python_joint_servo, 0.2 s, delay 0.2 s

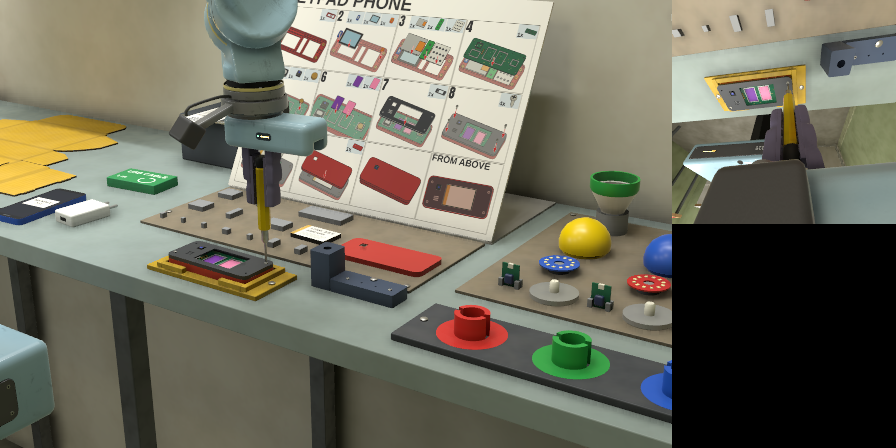R joints 23 24 0 123 -10 38 -39, 432 -160 96, 0 0 -100, 10 -100 0, 12. Torso joints 525. Base. Camera -332 -830 421, 76 56 -34, 59 -81 -2
arm.servo_j([0.403, 0.411, -0.003, 2.154, -0.171, 0.671, -0.677])
arm.gripper.move(0.012)
torso.move(0.525)
base.move(0.000, 0.000, 0.000)

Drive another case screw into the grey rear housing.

arm.servo_j([0.193, 0.451, -0.265, 2.131, 0.027, 0.690, 0.080])
arm.gripper.move(0.000)
